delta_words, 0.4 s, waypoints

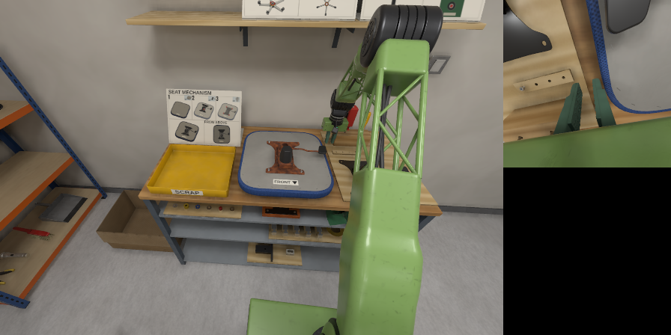R 409 660 880, 0 100 0, -100 0 6, 20. Base. Camera 1534, 0 69 72, 100 0 0

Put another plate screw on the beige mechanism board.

R left 145 up 12 away 9 tipaway 0 B500500500
